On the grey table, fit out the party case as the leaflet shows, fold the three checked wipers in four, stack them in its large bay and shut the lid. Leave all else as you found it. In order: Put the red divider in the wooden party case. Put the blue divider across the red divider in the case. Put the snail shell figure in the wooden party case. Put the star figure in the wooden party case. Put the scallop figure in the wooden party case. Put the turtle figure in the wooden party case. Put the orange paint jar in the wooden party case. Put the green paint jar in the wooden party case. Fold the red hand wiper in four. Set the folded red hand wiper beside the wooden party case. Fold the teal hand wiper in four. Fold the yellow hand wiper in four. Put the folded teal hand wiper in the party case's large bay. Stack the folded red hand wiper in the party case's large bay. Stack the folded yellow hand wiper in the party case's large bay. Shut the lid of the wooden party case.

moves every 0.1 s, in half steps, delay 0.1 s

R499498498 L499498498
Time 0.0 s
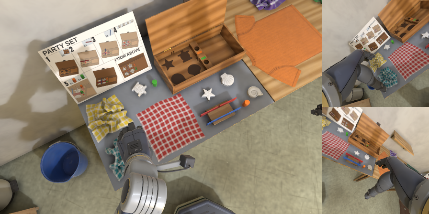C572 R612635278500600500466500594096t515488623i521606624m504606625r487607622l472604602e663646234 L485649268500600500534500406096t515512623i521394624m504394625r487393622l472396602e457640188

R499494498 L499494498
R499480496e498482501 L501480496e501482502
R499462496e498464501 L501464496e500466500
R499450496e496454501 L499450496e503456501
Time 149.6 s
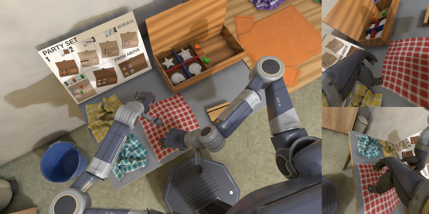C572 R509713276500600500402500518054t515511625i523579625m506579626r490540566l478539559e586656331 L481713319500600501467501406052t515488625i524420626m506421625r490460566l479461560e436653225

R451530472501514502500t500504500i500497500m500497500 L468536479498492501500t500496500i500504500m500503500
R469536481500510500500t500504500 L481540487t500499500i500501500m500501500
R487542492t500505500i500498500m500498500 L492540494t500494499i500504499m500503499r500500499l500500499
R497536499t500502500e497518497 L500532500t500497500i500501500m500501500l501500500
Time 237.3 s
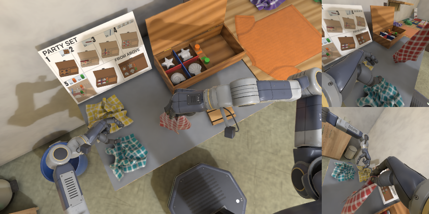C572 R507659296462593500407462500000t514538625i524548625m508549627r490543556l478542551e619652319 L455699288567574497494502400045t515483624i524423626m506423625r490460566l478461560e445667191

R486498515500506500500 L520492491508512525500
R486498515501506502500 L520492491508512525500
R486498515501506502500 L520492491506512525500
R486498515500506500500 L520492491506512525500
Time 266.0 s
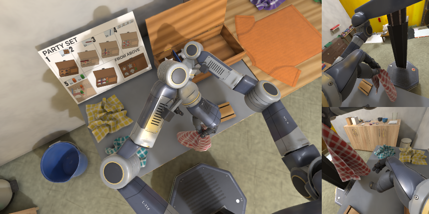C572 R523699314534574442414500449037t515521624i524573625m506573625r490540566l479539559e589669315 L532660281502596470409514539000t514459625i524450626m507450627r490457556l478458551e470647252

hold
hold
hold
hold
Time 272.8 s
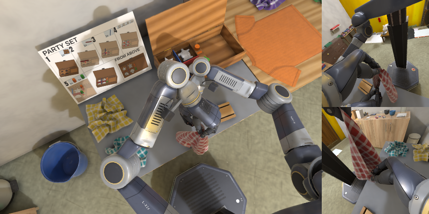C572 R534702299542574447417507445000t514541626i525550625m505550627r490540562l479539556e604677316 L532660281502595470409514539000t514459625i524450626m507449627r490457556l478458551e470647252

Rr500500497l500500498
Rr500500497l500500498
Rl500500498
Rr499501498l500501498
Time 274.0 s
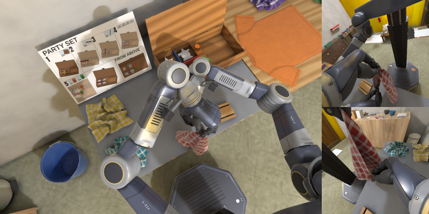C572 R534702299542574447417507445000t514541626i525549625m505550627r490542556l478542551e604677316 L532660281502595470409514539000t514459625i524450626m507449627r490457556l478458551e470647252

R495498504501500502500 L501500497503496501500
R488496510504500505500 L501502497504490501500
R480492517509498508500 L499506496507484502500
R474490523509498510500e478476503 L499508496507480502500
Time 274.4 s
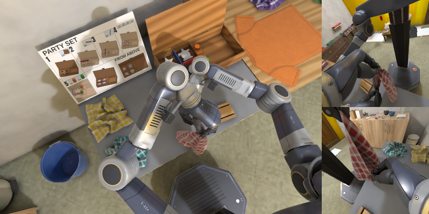C572 R532702300540576449417506445000t514541626i525549625m505550627r490543556l478542551e603677316 L532661281503596473407513534000t514459625i524450626m507450627r490457556l478458551e469647251

R472488526510500512500e478476503 L499508496507476502500
R474488523510500512500e478476503 L499508498507476502500
R475486521512500511500e477482501 L499508498507476502500
R475484521512500511500e479482500 L501506496507478502500
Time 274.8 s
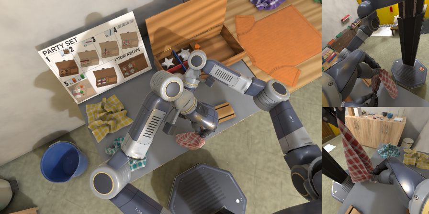C572 R526700306534583455417504444000t514541626i525549625m505550627r490543556l478542551e599672317 L532663281505597478402510519000t514459625i524450626m507450627r490457556l478458551e464648246

R475482521510500512500e479480500 L501506496507478502500
R476482518510498512500 L499508498507476502500
R476480516510498512500 L499508498506476500500
R476480516510500512500 L501508497507476502500
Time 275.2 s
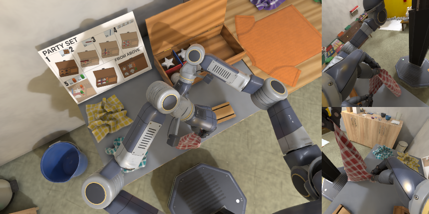C572 R520697311527588462417501444000t514541626i525549625m505550627r490543556l478542551e595668317 L531665281507598484400508501000t515459625i524450626m507450627r490457556l478458551e459649240

R476478516510500512500 L501508497507478502500
R477478514509500510500 L501508497507478502500
R479476513511500509500 L499508498507476502500e482496470
R478474511512500511500 L499508496507476502500e485494471
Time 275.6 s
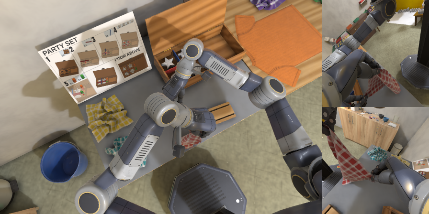C572 R514692315520593468417499444000t514541626i525549625m505550627r490543556l478542551e591664317 L531667281508599490401507484000t515459625i524450626m507450627r490457556l478458551e455649234

R478472511510500512500 L501508496507478502500e485496471
R480472511510500512500 L503508497509478501500
R482472508510500512500 L502508499507476502500
R481470506510498512500 L501508497507476502500
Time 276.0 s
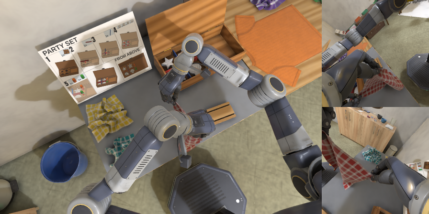C572 R508686319511597477418496444000t514542626i525549625m505550627r490543556l478542551e589659316 L531669282508600498406507466000t515459625i524450626m507450627r490457556l478458551e451648226

R480468504510498512500 L501508497507478502500
R482468504510500512500 L501508497507478502500
R484468503510500512500 L501508497507476502500e491482471
R485466500509500510500 L501508497507476502500
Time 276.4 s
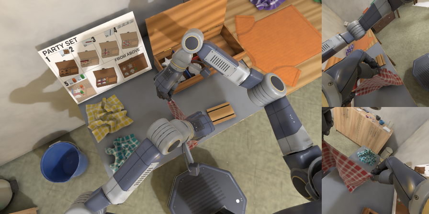C572 R504680320504598483418493443000t514542626i525549625m505550627r490543556l478542551e587656316 L531671282506600503413507452000t515459625i524450626m507450627r490457556l478458551e449646222

R487468498509500510500 L501506497507480502500
R489474497509500508500e497482499 L501506497505482503500
R493480498506500506500e500484500 L502504499504486501500
R497484499504500505500 L504502499503492501500
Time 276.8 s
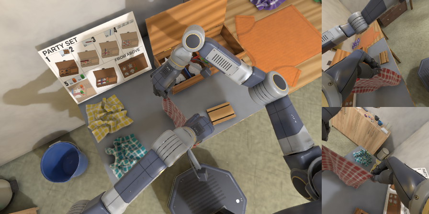C572 R501674320498599489419492442000t514542626i525549625m505550627r490543556l478542551e587653316 L531672282504600508421508440000t515459625i524450626m507450627r490457556l478458551e448642217

R500492500 L503502497501496502500
L503500497
R501498497
hold
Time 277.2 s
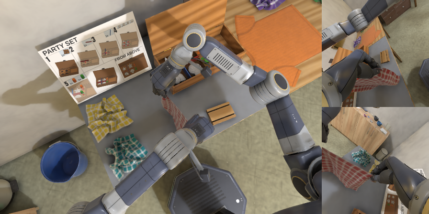C572 R500673321496599490419491442000t514542626i525549625m505550627r490543556l478542551e587652316 L531673282503600509422508438000t515459625i524450626m507450627r490457556l478458551e448641216

hold
hold
hold
hold
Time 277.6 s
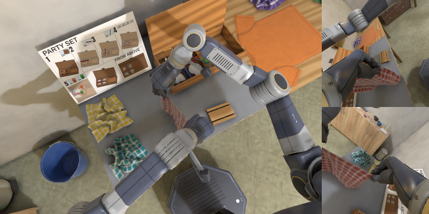C572 R500672320496599490419491442000t514542626i525549625m505550627r490543556l478542551e587652316 L531673282503600509422508438000t515459625i524450626m507450627r490457556l478458551e448641216

hold
hold
hold
hold
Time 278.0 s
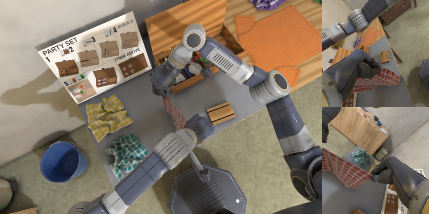C572 R500672320496599490419491442000t514542626i525549625m505550627r490543556l478542551e587652316 L531673282503600509422508438000t515459625i524450626m507450627r490457556l478458551e448641216

hold
hold
hold
hold
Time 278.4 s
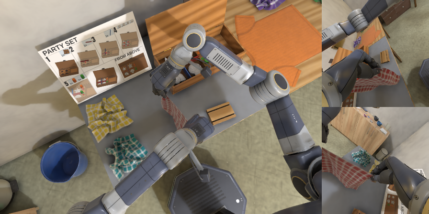C572 R500672320496599490419491442000t514542626i525549625m505550627r490543556l478542551e587652316 L531673282503600509422508438000t515459625i524450626m507450627r490457556l478458551e448641216

hold
hold
hold
hold
R504502492502498499500 L504502494
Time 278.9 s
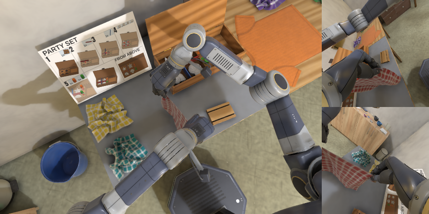C572 R500672320496599490419491442000t514542626i525549625m505550627r490543556l478542551e587652316 L531673282503600509422508438000t515459625i524450626m507450627r490457556l478458551e448641216

R504504486503498497500 L506504487499500503500
R503508482503498497500 L508506481
R500512479503498497500 L509508476497500505500e499504503
R494516481 L503512476e496520501
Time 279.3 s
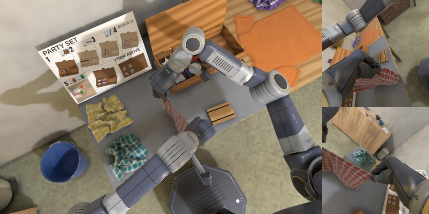C572 R500674318498600492420494440000t514542626i525550625m505550627r490543556l478542551e587652316 L532674279502600508422507438000t515459625i524450626m507450627r490457556l478458551e448641216

R486518483 L495514478e494528494
R483520487 L488518481e489528480
R481518487 L484520482e493524479
R483518487 L486520481
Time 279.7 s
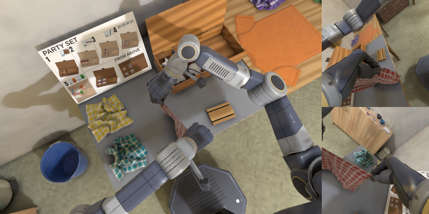C572 R497678314499600493420495440000t514542626i525550626m505550627r490543556l478542551e586654315 L530677275501600508422505438000t515459625i524450626m507450627r490457556l478458551e447645214

R483520487 L486520481
R483520487 L486520481
R483518487 L486520481
R483518487 L486520481
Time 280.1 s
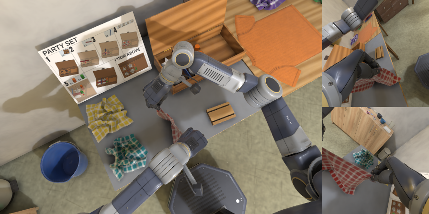C572 R494682311499600493420495440000t514542626i525550626m505550627r490543556l478542551e584656315 L526682272501600508422505438000t515459625i524450626m507450627r490457556l478458551e445650208

R483520487 L484520482
R483520487 L484520482
R483518487 L486522481
R483518487 L486522483e499518471
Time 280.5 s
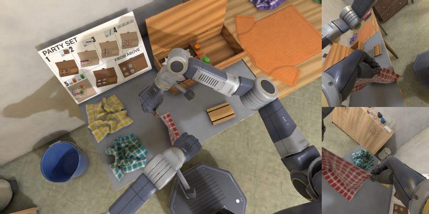C572 R490687308499600493420495440000t514542626i525550626m505550627r490543556l478542551e581659313 L522686269501600508422505438000t515459625i524450626m507450627r490457556l478458551e444655202

R483520487 L486520483e497514465
R484520488 L486520481
R486520488 L486520481
R485518486 L486520481
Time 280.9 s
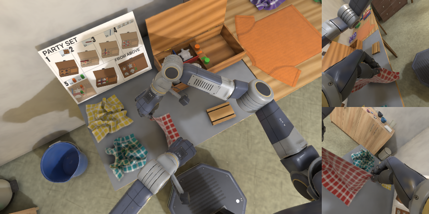C572 R486692304499600493420495440000t514542626i525550626m505550627r490543556l478542551e578661312 L518691265501600508422505438000t515459625i524450626m507450627r490457556l478458551e444660193

R483518487 L486520481
R484520488 L484520484
R484520488 L484522484
R484520488e485500492 L486520483
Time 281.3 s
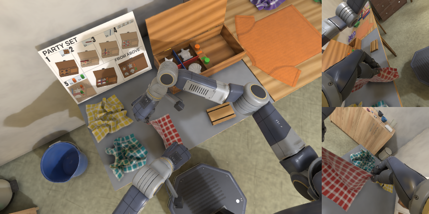C572 R482696302499600493420495440000t514542626i525550626m505550627r490543556l478542551e575663310 L514695263501600508422505438000t515459625i524450626m507450627r490457556l478458551e445664188

R484518488 L486520481
R484518488 L486520481
R485518486 L486520483
R485518486 L486520483
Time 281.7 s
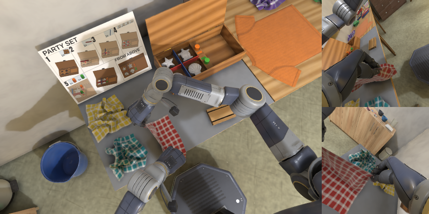C572 R478700299499600493420495440000t514542626i525550626m505550627r490543556l478542551e573663309 L510699259501600508422505438000t515459625i524450626m507450627r490457556l478458551e446669180

R484520488 L486520481
R484520488 L486522481
R484518488 L486522483e511508469
R483518487 L486520483e511508469
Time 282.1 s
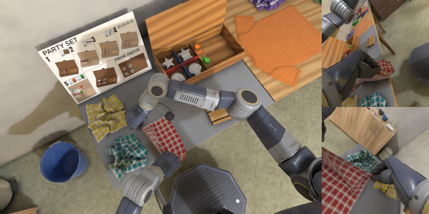C572 R475704295499600493420495440000t514542626i525550626m505550627r490543556l478542551e570665306 L507704256501600508422505438000t515459625i524450626m507450627r490457556l478458551e449673173

R484518488 L484518482
R486516490 L486518483
R489514491 L489516487
R491512492 L494512489
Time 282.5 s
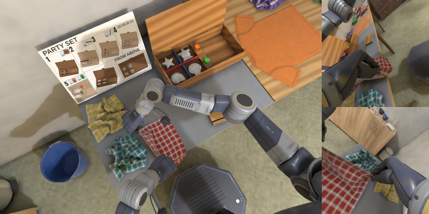C572 R471708293499600493420495440000t514542626i525550626m505550627r490543556l478542551e566667304 L503708253501600508422505438000t515459625i524450626m507450627r490457556l478458551e452675167

R494506496 L497508490
R498502501 L498504494
hold
hold
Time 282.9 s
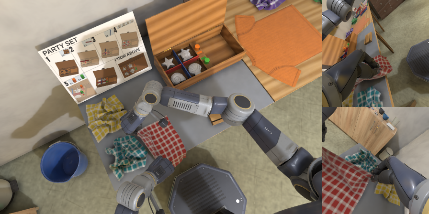C572 R470710292499600493420495440000t514542626i525550626m505550627r490543556l478542551e565668302 L501710252501600508422505438000t515459625i524450626m507450627r490457556l478458551e454677164

R503498501
hold
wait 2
R508492506 L509494501
R514484510 L514486506
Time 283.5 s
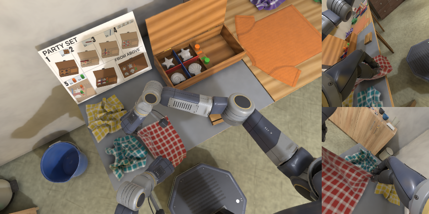C572 R470710292499600493420495440000t514542626i525550626m505550627r490543556l478542551e565668303 L501710252501600508422505438000t515459625i524450626m507450627r490457556l478458551e454677164

R521476519 L521478512
R526470523500502500500 L526472517500502500500
R529466524e524484517 L527468519
R531466524500502500500e527482519 L526468517500502500500
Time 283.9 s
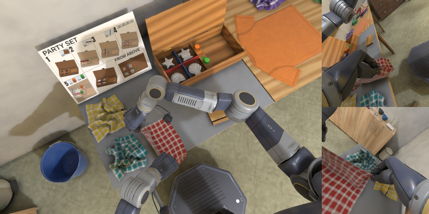C572 R474705295499600493420495441000t514542626i525550626m505550627r490543556l478542551e568667305 L505705256501600508421505438000t515459625i524450626m507450627r490457556l478458551e450674170

R530468522500504500500 L526468517500502500500
R530468522 L527468519500502500500
R529466524 L527468519500502500500
R529466524500502500500 L527470519500502500500e488470548
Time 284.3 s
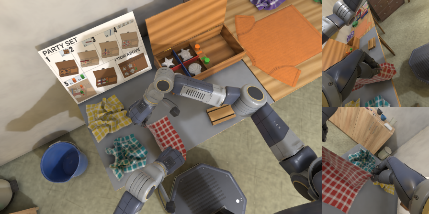C572 R480698300499600493419495442000t514542626i525550626m505550627r490543556l478542551e574664309 L510698260501600507421505439000t515459625i524450626m507450627r490457556l478458551e447669180

R530466522 L527470519500502500500e489468545
R530466522501502502500 L526468517500502500500e491472543
R530468522501502502500 L526468517500502500500e493476544
R530468522500502500500 L527468519500502500500e496474547
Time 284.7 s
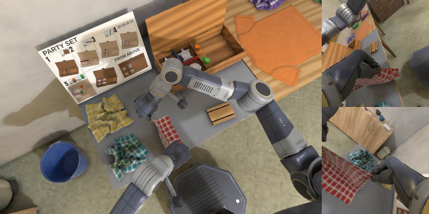C572 R486692304499600493418495443000t514542626i525550626m505550627r490543556l478542551e579661312 L515692264501600507420505441000t515459625i524450626m507450627r490457556l478458551e444663189

R531466524 L527468519500502500500e498472545
R531466524500502500500 L525468519500502500500e499472542
R530468522500504500500 L525470519500502500500e501474544
R528468521 L526470517e505476542
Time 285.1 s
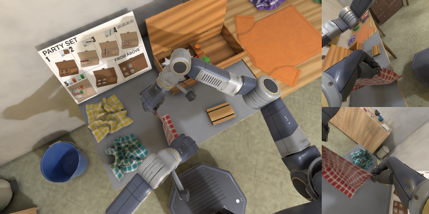C572 R492685309499600493417495444000t514542626i525550626m505550627r490543556l478542551e583659314 L520685269501600507419505442000t515459625i524450626m507450627r490457556l478458551e444656199

R527470519 L524472515500502500500e506476538
R524474517 L519476515
R519480513500502500500 L516480510
R511486507 L512486505
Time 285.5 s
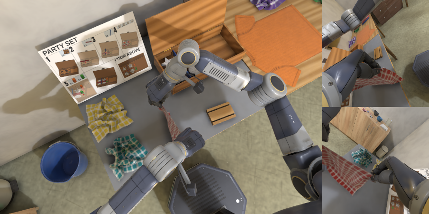C572 R497679313498600493416495445000t514542626i525550626m505550627r490543556l478542551e587656316 L524679272501600507418505443000t515459625i524450626m507450627r490457556l478458551e445651207

R507494502 L507494502
hold
R502498499
hold
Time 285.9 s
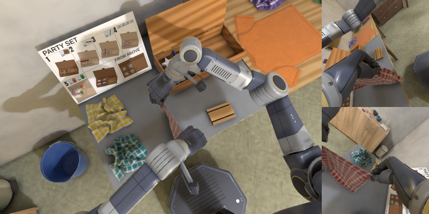C572 R498678314499600493416495446000t514542626i525550626m505550627r490543556l478542551e588655316 L525678273501600507418505443000t515459625i524450626m507450627r490457556l478458551e445650209

L501498497
hold
R502500499
R499504496 L499504496
R494508494 L494510494
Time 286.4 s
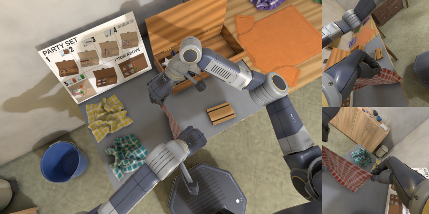C572 R498678314499600493416495446000t514542626i525550626m505550627r490543556l478542551e588655316 L525678273501600507418505443000t515459625i524450626m507450627r490457556l478458551e445650209

R489514491 L489514491
R484518490 L484518488
R482520489 L484520488
R481520487 L484520488
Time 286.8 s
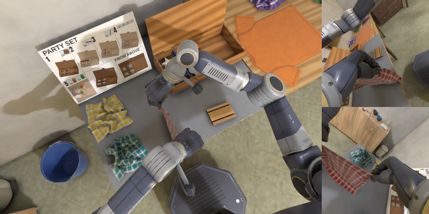C572 R495681313499600493416495446000t514542626i525550626m505550627r490543556l478542551e586657316 L523681271501600507418505443000t515459625i524450626m507450627r490457556l478458551e444653205

R484520488e490504495 L483520487
R484520488 L483520487
R484518488 L484520488e500514475
R484520488 L484520488
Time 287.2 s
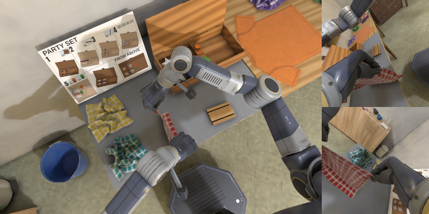C572 R491686310499600493416495446000t514542626i525550626m505550627r490543556l478542551e583658314 L518686269501600507418505443000t515459625i524450626m507450627r490457556l478458551e444658199

R484520488 L484520488
R484522488 L484520488
R484520490 L484520488
R484518488 L484520488
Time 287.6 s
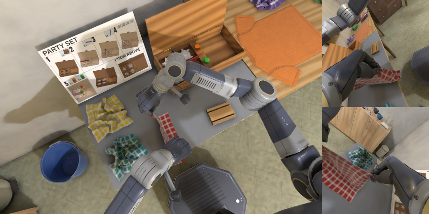C572 R487691308499600493416495446000t514542626i525550626m505550627r490543556l478542551e580660313 L514691267501600507418505443000t515459625i524450626m507450627r490457556l478458551e444662193

R484518488 L486520488
R484520490 L484520488
R484520488 L484520488
R484520488 L484520488
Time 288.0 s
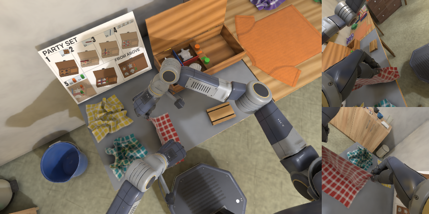C572 R482695306499600493416495446000t514542626i525550626m505550627r490543556l478542551e577662311 L510695264501600507418505443000t515459625i524450626m507450627r490457556l478458551e445667187

R484520488 L484520488e506514473
R486520490 L484518488e506512473
R486520488 L486518488e507514475
R484520488 L486520488e507514477
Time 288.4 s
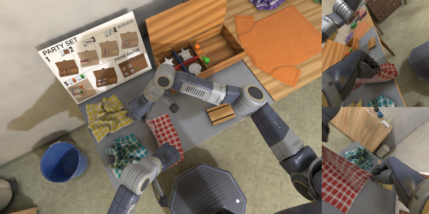C572 R478700303499600493416495446000t514542626i525550626m505550627r490543556l478542551e574664309 L506700262501600507418505443000t515459625i524450626m507450627r490457556l478458551e447670181

R484518490 L484520488
R484518488 L484520488
R484520488 L484520488
R484520488 L484520488
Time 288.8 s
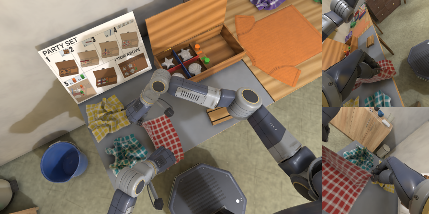C572 R474704301499600493416495446000t514542626i525550626m505550627r490543556l478542551e570666307 L502704260501600507418505443000t515459625i524450626m507450627r490457556l478458551e449674176

R487516492 L486518490
R489514491 L489514491
R492510494 L492510494
R494508496 L494506496
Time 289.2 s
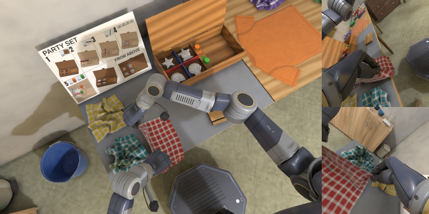C572 R471709299499600493416495446000t514542626i525550626m505550627r490543556l478542551e567667304 L498709258501600507418505443000t515459625i524450626m507450627r490457556l478458551e451677171

L499502496
hold
hold
hold
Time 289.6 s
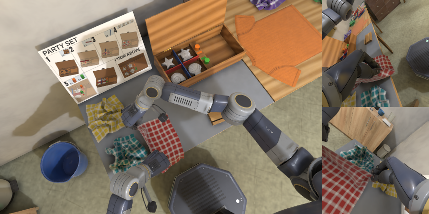C572 R470710298499600493416495446000t514542626i525550626m505550627r490543556l478542551e565667303 L497710257501600507418505443000t515459625i524450626m507450627r490457556l478458551e451678170

hold
R509498501499500503500 L507500502501502502500
R516500503497502505500 L511502503499502504500
R523502507496504508500e532512521 L518502505496502508500
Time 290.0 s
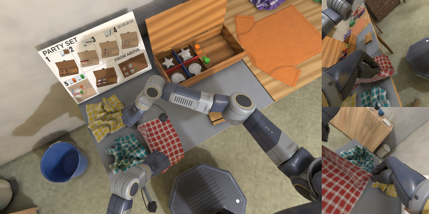C572 R470710299498600493416494446000t514542626i525550626m505550627r490543556l478542551e566668304 L498710258501600507418505443000t515459625i524450626m507450627r490457556l478458551e451678171

R528504510494504508500 L521504508494504508500
R531506511495502510500 L524504509494504508500
R531506511493502511500 L523504507495502510500e484474541
R530506509493504511500 L523506505495502510500
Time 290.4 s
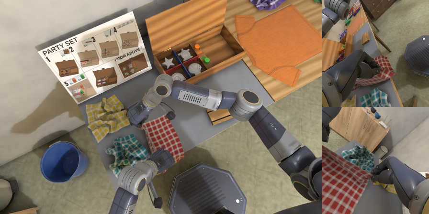C572 R476711301491599489415486449000t514542626i525550626m505550627r490543556l478542551e577674309 L502711259494600503416497445000t515459625i524450626m507450627r490457556l478458551e447673180

R530506509495504510500 L521506508494504508500
R528508510496504508500 L523508507494504508500
R528510510496504508500 L523510507495504510500
R528512508496502508500 L523512505494504508500
